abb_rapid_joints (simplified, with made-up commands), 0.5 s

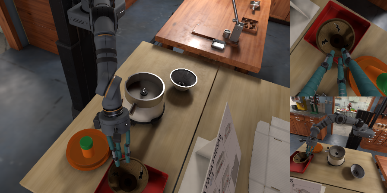R joints 42 14 71 52 -1 39 120, 548 -596 75, 30 -27 -92, -24 -95 21, 30. Torso joints 807. Camera 738 -919 835, -24 63 -74, 90 42 7
MoveAbsJ [41.8,13.5,71.4,51.7,-1.2,39.4,120.0], v10, fine, tool0;
g_MoveTo 29.7;
Set_torso [807.2];

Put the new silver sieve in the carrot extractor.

MoveAbsJ [37.0,19.8,51.2,84.4,29.6,22.8,93.9], v300, fine, tool0;
